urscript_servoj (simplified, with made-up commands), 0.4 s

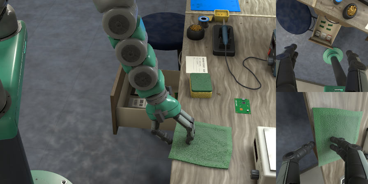R joints 11 11 -4 33 5 -2 12, 588 -338 767, 37 -16 -91, 84 -35 40, 40, tips 0 -28 145, 12 29 147, -12 29 147. L joints 14 11 -1 17 2 25 78, 641 344 978, 0 0 -100, 2 -100 0, 126, tips 0 75 145, 12 -74 147, -12 -74 147. Camera 364 -1091 1553, 12 77 -62, 99 -16 -2
right: servoj([0.1935, 0.1881, -0.0632, 0.5719, 0.0891, -0.0384, 0.2015])
right: rq_move(175)
right: set_thumb([0.000, -0.028, 0.145])
right: set_index([0.012, 0.029, 0.147])
right: set_middle([-0.012, 0.029, 0.147])
left: servoj([0.2386, 0.1976, -0.0178, 0.3038, 0.0302, 0.4445, 1.3689])
left: rq_move(0)
left: set_thumb([0.000, 0.075, 0.145])
left: set_index([0.012, -0.074, 0.147])
left: set_middle([-0.012, -0.074, 0.147])

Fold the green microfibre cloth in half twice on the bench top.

right: servoj([0.1896, 0.1836, -0.0625, 0.5768, 0.0901, -0.0398, 0.2022])
right: rq_move(201)
right: set_thumb([0.000, -0.021, 0.145])
right: set_index([0.012, 0.022, 0.147])
right: set_middle([-0.012, 0.022, 0.147])
